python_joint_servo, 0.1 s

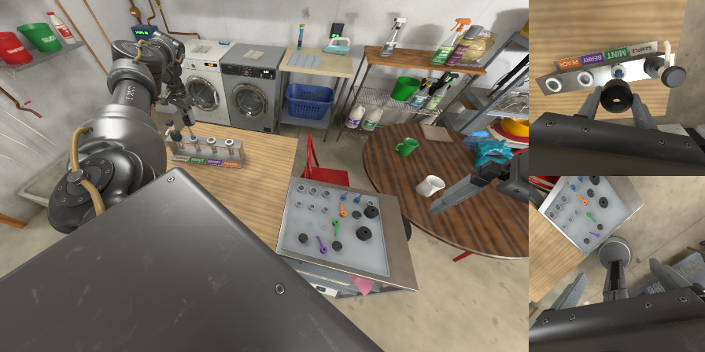R joints 158 15 -126 126 -40 45 -159, 368 -123 1359, 0 0 -100, 0 -100 0, 110. L joints 99 65 -124 31 -79 24 66, 400 785 1096, 0 0 -100, -17 99 0, 50. Torso joints 904. Base. Head 42 53. Camera 106 49 1591, 45 40 -80, 66 -75 0
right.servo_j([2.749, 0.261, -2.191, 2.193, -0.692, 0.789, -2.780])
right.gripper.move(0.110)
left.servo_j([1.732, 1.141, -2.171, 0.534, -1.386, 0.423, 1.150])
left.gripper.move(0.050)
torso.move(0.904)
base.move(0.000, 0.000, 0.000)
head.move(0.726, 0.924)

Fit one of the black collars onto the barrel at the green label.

right.servo_j([2.746, 0.261, -2.194, 2.193, -0.692, 0.786, -2.783])
left.servo_j([1.675, 1.181, -2.059, 0.555, -1.390, 0.351, 1.553])
left.gripper.move(0.044)
torso.move(0.905)
